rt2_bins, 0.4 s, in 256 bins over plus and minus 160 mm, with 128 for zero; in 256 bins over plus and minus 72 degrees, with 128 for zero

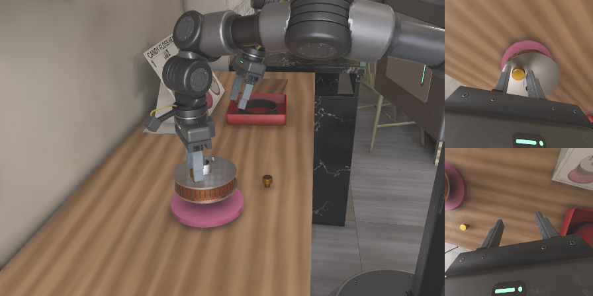R 527 -166 149, 34 7 -94, 20 -98 0, 66. L 653 170 122, 0 0 -100, 27 -96 0, 33. Base. Camera 629 941 562, -4 -89 -45, -100 7 -5

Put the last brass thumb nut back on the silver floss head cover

0 128 128 128 128 128 128 102 128 128 128 128 128 215 178 128 128 128
